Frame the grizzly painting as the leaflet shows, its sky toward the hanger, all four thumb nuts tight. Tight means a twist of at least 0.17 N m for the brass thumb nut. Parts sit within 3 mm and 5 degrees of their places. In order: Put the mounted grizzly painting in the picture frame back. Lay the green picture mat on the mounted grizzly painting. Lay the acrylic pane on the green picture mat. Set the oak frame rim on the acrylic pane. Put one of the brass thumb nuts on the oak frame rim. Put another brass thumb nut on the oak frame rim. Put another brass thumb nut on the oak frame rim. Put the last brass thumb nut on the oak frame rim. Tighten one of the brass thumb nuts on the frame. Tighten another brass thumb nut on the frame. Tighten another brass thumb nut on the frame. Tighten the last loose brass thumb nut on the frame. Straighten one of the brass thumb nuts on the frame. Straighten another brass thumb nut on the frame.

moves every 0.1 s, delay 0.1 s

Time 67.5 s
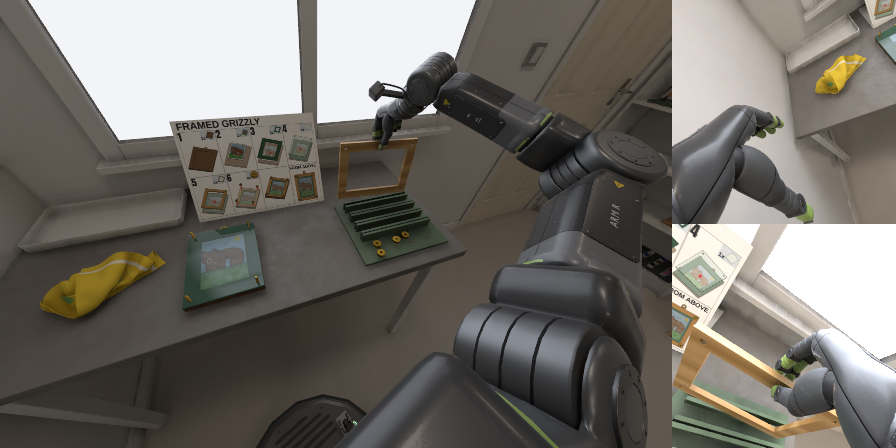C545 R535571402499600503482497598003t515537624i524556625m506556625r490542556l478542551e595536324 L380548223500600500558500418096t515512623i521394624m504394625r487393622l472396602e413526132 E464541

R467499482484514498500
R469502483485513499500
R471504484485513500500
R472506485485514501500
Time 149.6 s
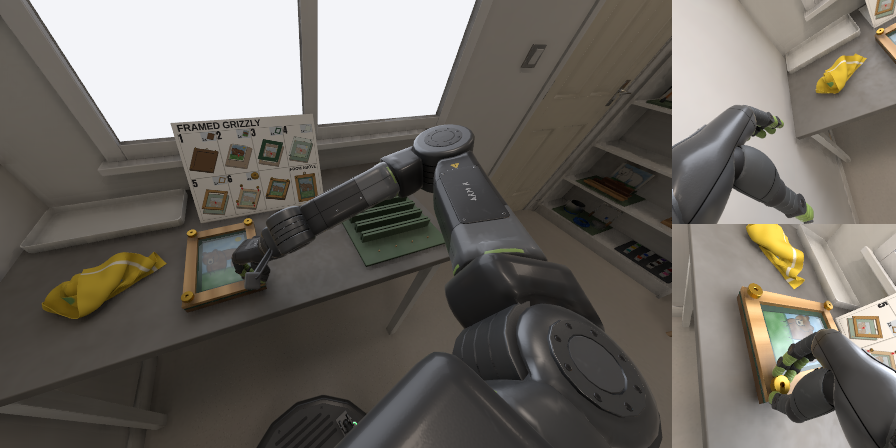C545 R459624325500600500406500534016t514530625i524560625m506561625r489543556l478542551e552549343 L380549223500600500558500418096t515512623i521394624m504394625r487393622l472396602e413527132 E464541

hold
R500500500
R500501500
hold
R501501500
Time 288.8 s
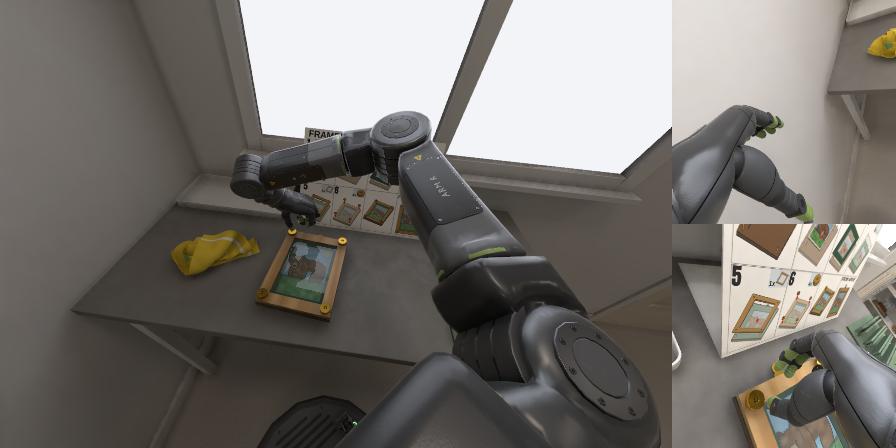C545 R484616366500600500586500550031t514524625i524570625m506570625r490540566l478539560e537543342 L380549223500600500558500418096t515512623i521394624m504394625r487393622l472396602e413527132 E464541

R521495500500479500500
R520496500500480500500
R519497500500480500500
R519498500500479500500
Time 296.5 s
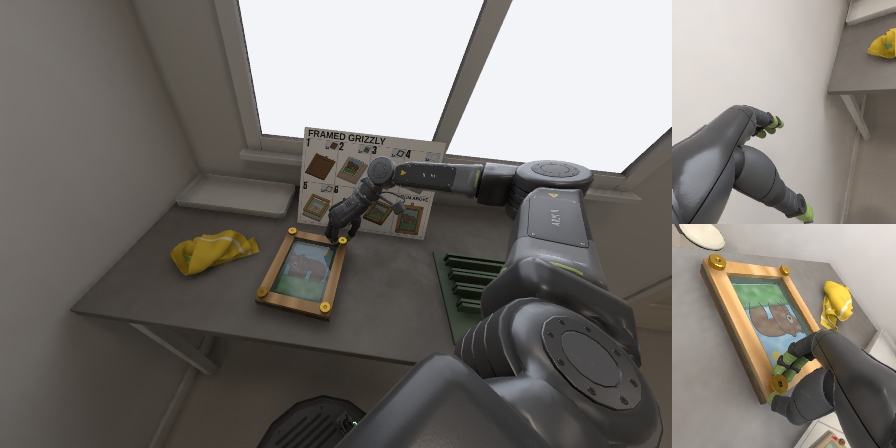C545 R513624358499600500408499462021t515527624i524563625m506563625r490543556l478542551e594555327 L380549223500600500558500418096t515512623i521394624m504394625r487393622l472396602e412527132 E464541

Rt500498500i500502500m500502500
Rt500495500i500506500m500506500r500499501l500499501
Rt500497500r500500503
Rm500504500r500499505l501498505
Rr500496505l501499504
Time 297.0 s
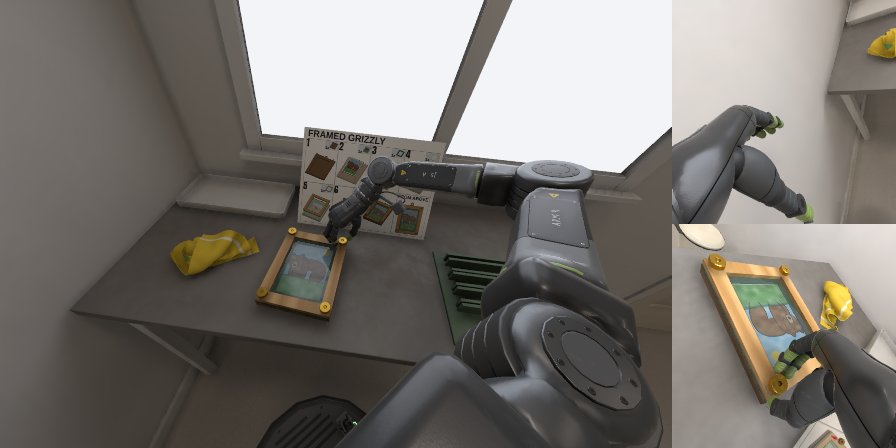C545 R513624358499600500408499462030t515524624i524569625m506569625r490543559l478541553e594555327 L380549223500600500558500418096t515512623i521394624m504394625r487393622l472396602e412527132 E464541

R500499500500496500500i499501500r500498506l501499506
R500499500501476500500r500501503
R500500500501454499500r500501503l501499503
R499500500500441499500l500500502
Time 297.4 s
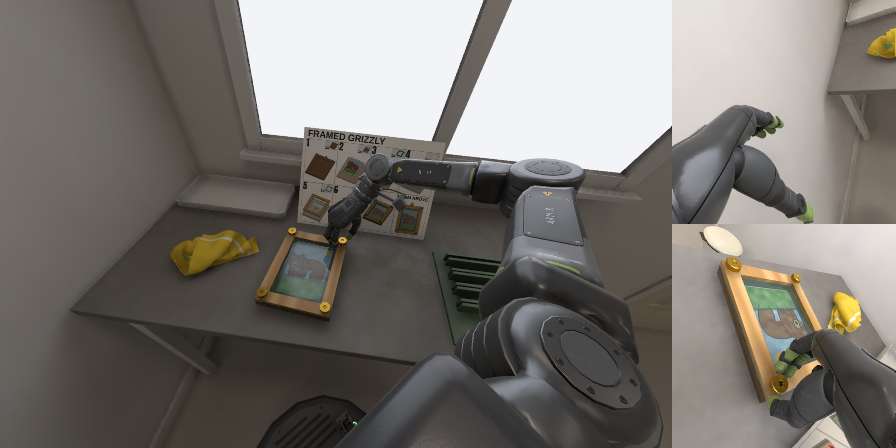C545 R513623358499600501423500436031t514524624i523570625m506569625r490541564l479539558e588555332 L380549223500600500558500418096t515512623i521394624m504394625r487393622l472396602e412527132 E464541

R499500500500437500500l500500501e447499526
R499499500500437500500r500499501
R500499500500437499500
R500499500500437499500
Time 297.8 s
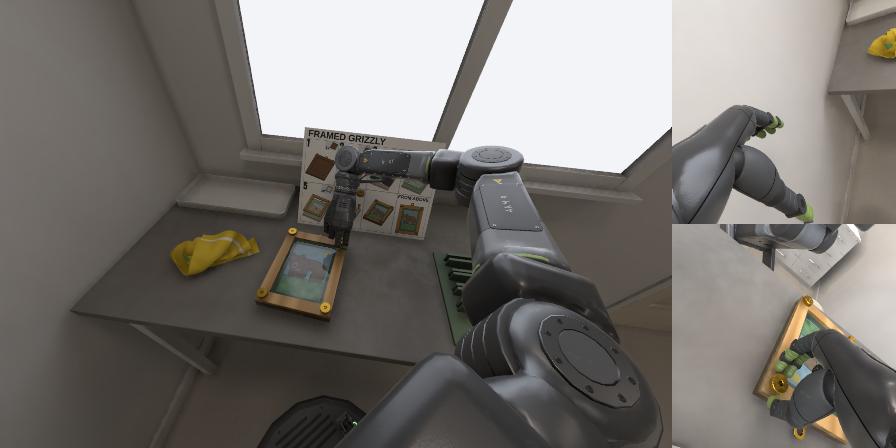C545 R514624358499600500500500400031t514524624i523570625m506569625r490540566l479539559e569555340 L380549223500600500558500419096t515512623i521394624m504394625r487393622l472396602e413527132 E464540

R500500500500437499500
R500499500501437499500e471491506
R500499500501436499500e478481503
R500499500501437499500
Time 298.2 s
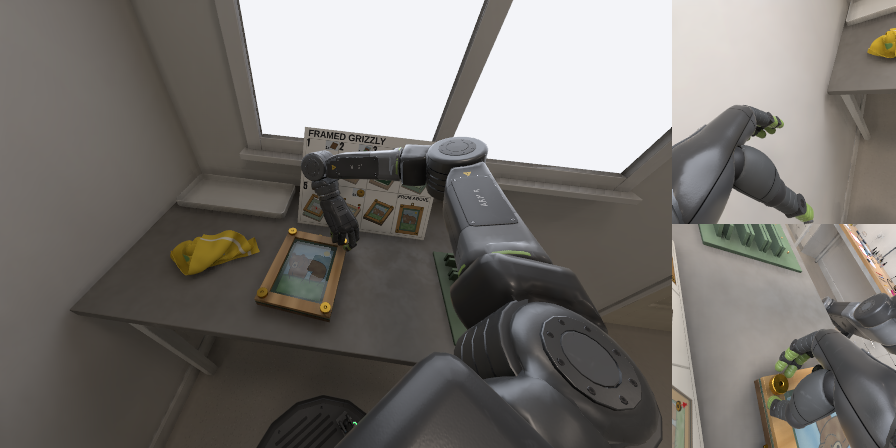C545 R514623357499600500577501436031t514524624i523570625m506570625r490540566l479539559e558551342 L380549223500600500558500418096t515512623i521394624m504394625r487393622l472396602e413527132 E464541

R500499500501438499500e494486500
R501500500501438499500
R501499501500439500500
R501499500500439500500
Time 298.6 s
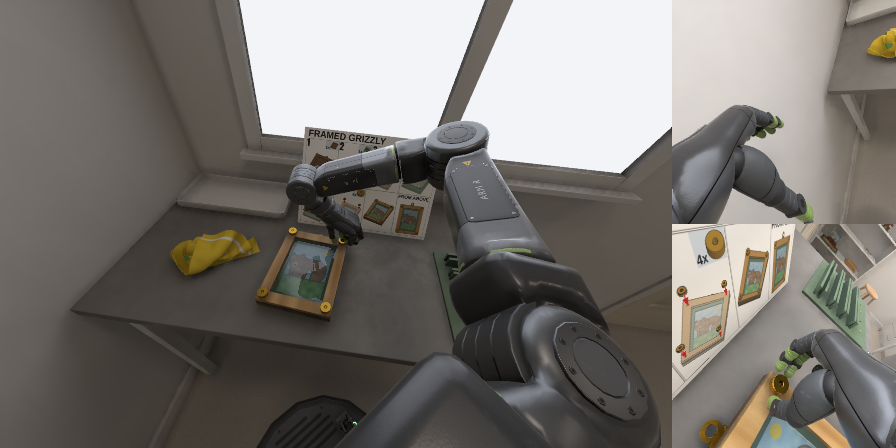C545 R514623358499600500598501518031t514524624i523570625m506570625r490540566l479539559e559546342 L380549223500600500558500418096t515512623i521394624m504394625r487393622l472396602e413527132 E464541

R500499500500440500500
R500500499501453500500
R500500500501469500500t501502500i500498500m500497500
R500500500500485500500t501504500i500495500m500495500
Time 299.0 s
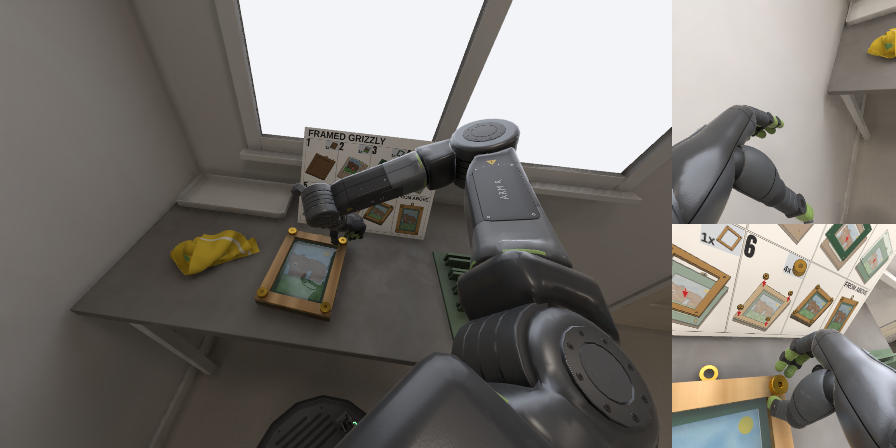C545 R513623358499600500566500575030t515524624i523569625m506569625r490540566l479539559e569545340 L380549223500600500558500418096t515512623i521394624m504394625r487393622l472396602e412527132 E464541

Rm500495500
Rt500503500i500495500m500495500
Rt500503500i500495500m500495500
Ri500495500m500495500
Rt500500501i500500499m500500499
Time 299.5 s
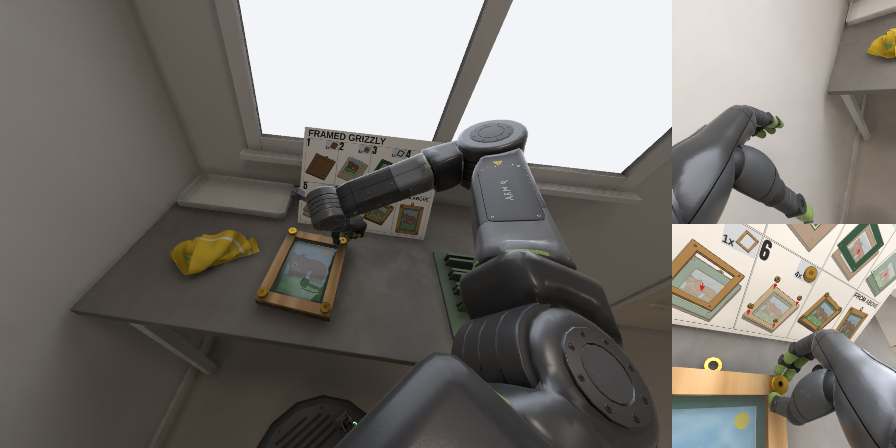C545 R513623358499600500563500578019t515528624i524563626m506562626r490540566l479539559e570545339 L380549223500600500558500418096t515512623i521394624m504394625r487393622l472396602e413527132 E464541

Rt500504499i500498499m500497498
Rt501510497i499495498m500495497r500500497l500500498
Rt501514496i499493498m500493497l501500497
R500499500500503500500i499493498r500500497
R500499501500522500500i499492498m499493498r500500497l501501497
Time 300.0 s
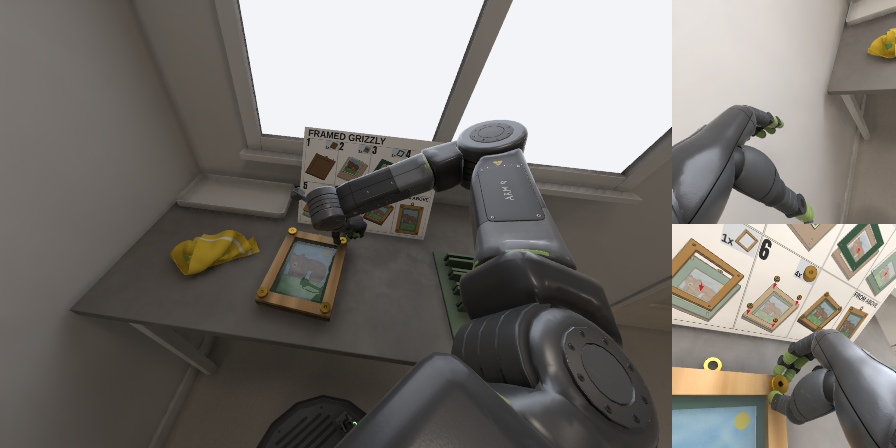C545 R513623357499600500564500577017t515530624i524562625m507562625r490540563l479539557e570545339 L380549223500600500558500418096t515512623i521394624m504394625r487393622l472396602e413527132 E464541

R500499501500543500500r500500497
R500499501500555500500i499493498r500500497l500500498e470505507
R500499500499558500500r500500497l500500498
R500499500499559500500e480507504
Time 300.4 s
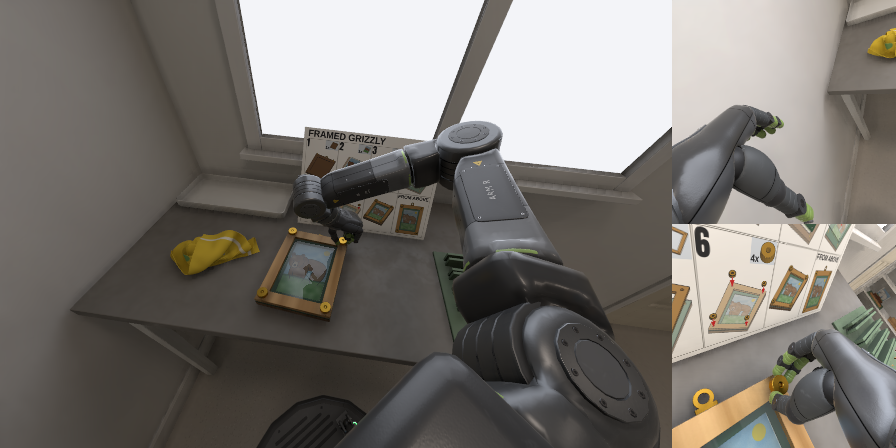C545 R514624358499600500598501520017t514530624i524562625m506561625r490540559l479540554e560547342 L380549223500600500558500419096t515512623i521394624m504394625r487393622l472396602e413527132 E464540

R500500500499558500500t503513496r500501498l500501498e486501502
R500499501500557500500
R500499501500558500500
R501500500500557500500i498493498r499501499l500501499e510508499
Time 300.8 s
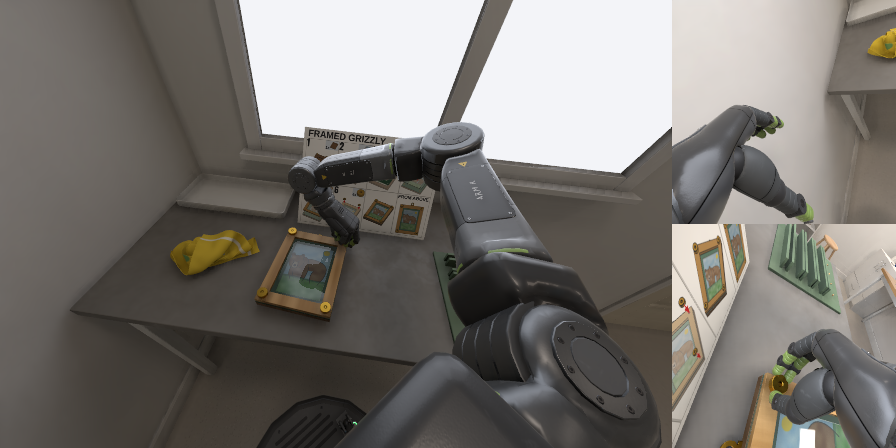C545 R513623358500600500582500442016t515530624i524562625m506561625r490541558l478541552e556549343 L380549223500600500558500419096t515512623i521394624m504394625r487393622l472396602e413527132 E464540

R501499500500558501500
R501499500500558501500
R501499500499558501500r500501499
R501499500499557500500
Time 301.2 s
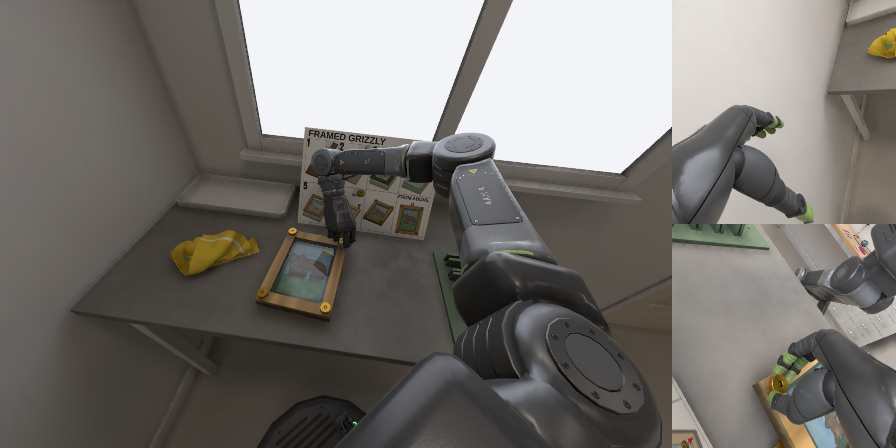C545 R513624357500600500514500401017t515530624i524562625m506561625r490542557l478542551e565552341 L380549223500600500558500418096t515512623i521394624m504394625r487393622l472396602e413527132 E464541

R501499500500558500500
R501499500500557500500
R501499500500557501500
R501499500500557501500
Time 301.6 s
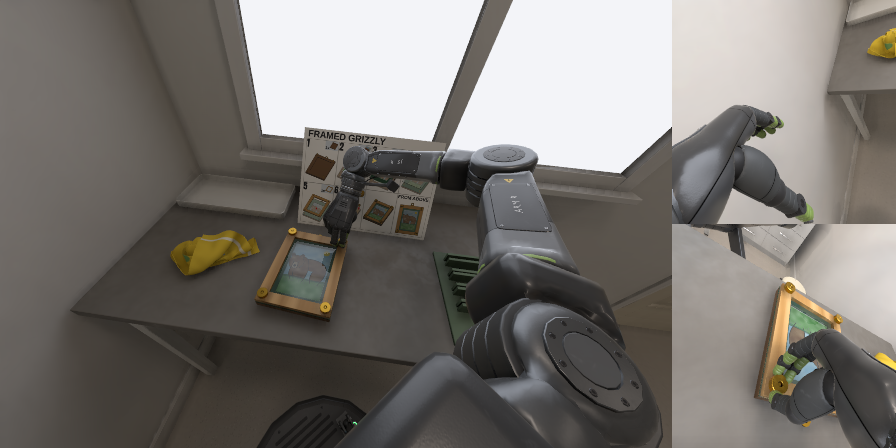C545 R513624358500600500438500421017t515530624i524562625m505561625r490542556l478542551e583554335 L380549223500600500558500418096t515512623i521394624m504394625r487393622l472396602e412527132 E464541

R500499500501554501500
R500499500501535501500
hold
R500499500500502500500
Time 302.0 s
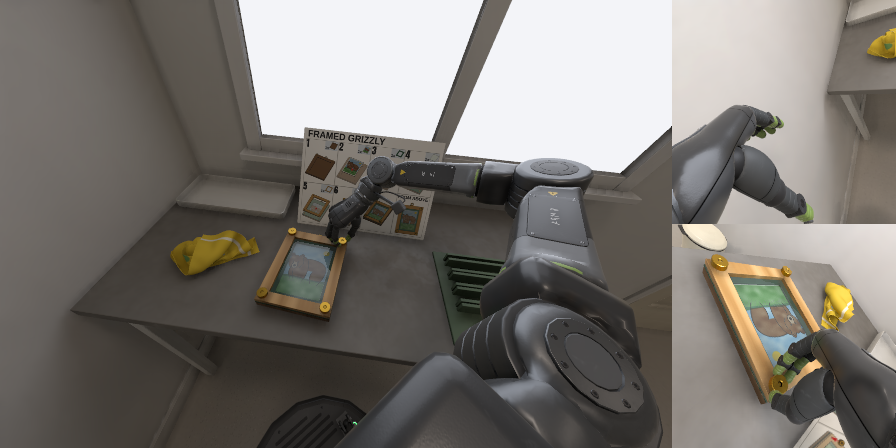C545 R513624358499600500407499462017t515530624i524563625m505561625r490542556l478542551e594554328 L380549223500600500558500418096t515512623i521394624m504394625r487393622l472396602e412527132 E464541

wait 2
Rt500506499i499496499m500497499
Rt500499500i500499500m500499500
Ri500501500m500501500
Rt500499500i500502500m500502500
Rt500498500i500502500m500502500
Rt500497500i500503500m500503500
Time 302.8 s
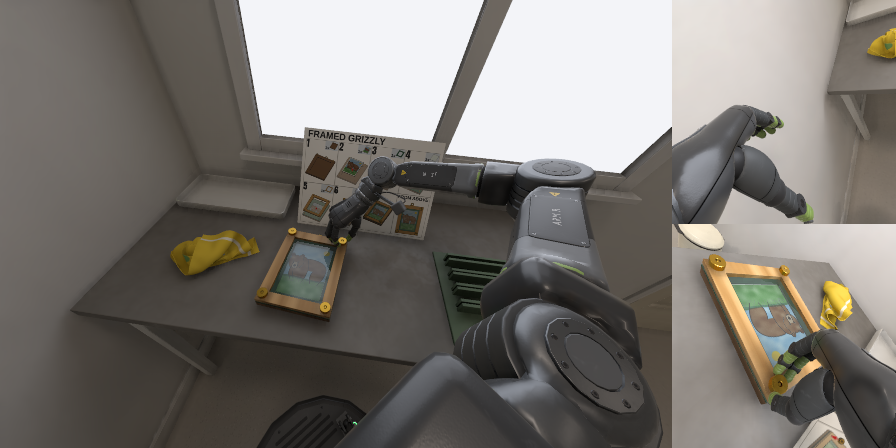C545 R513624358499600500407499462021t515528624i524565626m505563626r490542556l478542551e594554327 L380549223500600500558500418096t515512623i521394624m504394625r487393622l472396602e412527132 E464541

Rt500495500i500505500m500507500r500500503l501498502
Rt500497500r500499504l501498503
Rr500497504l501498504
Rm501501499r500499505l500499505
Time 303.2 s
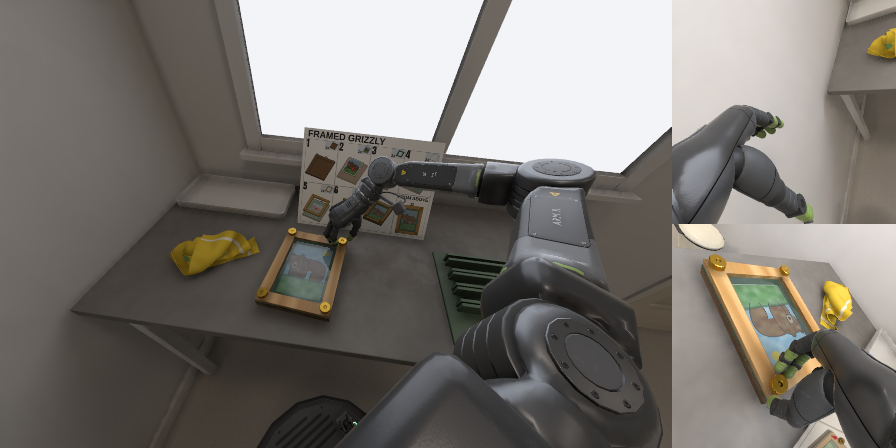C545 R513624358499600500407499462031t515524624i524570626m505570626r490541560l479540554e594554327 L380549223500600500558500418096t515512623i521394624m504394625r487393622l472396602e412527132 E464541

R500500500500487500500r500500504
R500500500501464500500r500501503l500500503e473498518
R500501501501445499500r500500502
R499500501500439499500r500500502l500500501
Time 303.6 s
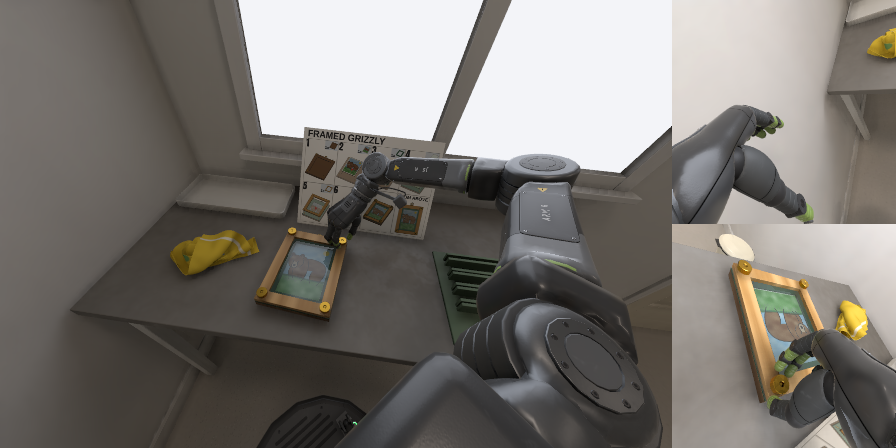C545 R514623358499600501431500427031t515524624i524570626m506570625r490541564l479539559e585553333 L380548223500600500558500418096t515512623i521394624m504394625r487393622l472396602e412527132 E464541

R499500500500438499500
R499499500500437500500e450497518
R500499500500436499500
R500499500500436499500l501500501
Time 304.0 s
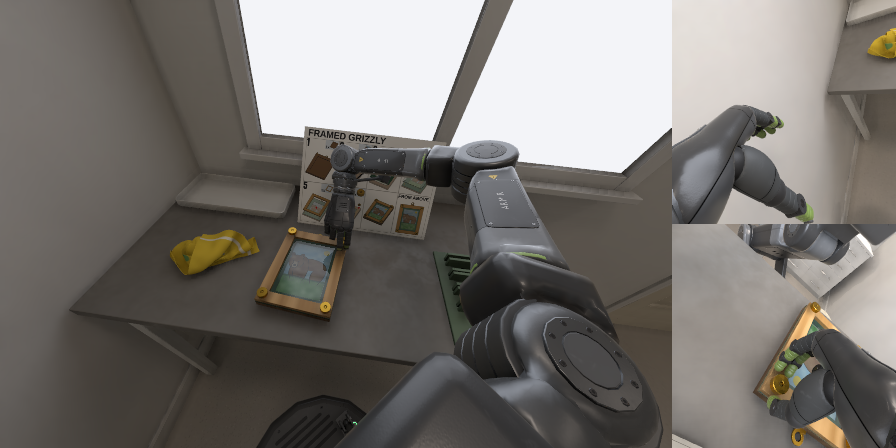C545 R514623358498600500511501401031t515524624i524570626m506570625r490541566l478539559e567553341 L380549223500600500558500419096t515512623i521394624m504394625r487393622l472396602e413527132 E464540

R500500500500438499500
R500500500501438499500e476491504
R501499500501437499500
R501499500501437499500
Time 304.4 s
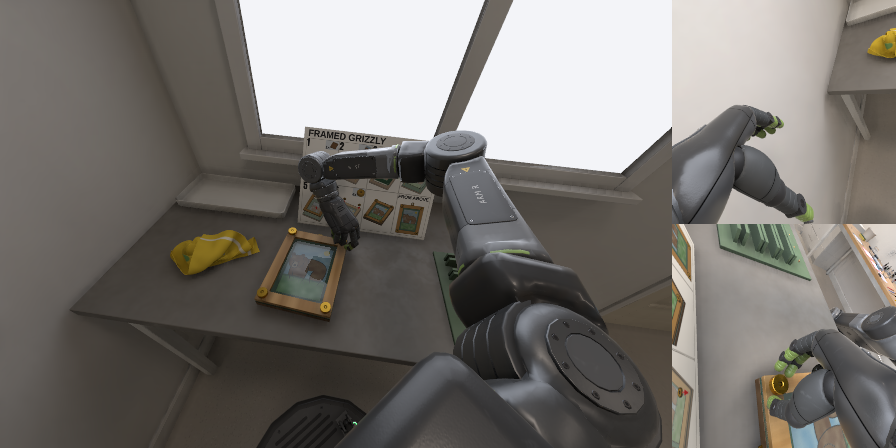C545 R514623357499600500583501445031t515524624i524570626m506570625r490541566l479539560e557550342 L380549223500600500558500418096t515512623i521394624m504394625r487393622l472396602e413527132 E464541

R500499500501438499500
R500500500501438500500e507489498
R501500500500438500500
R501499500500438500500
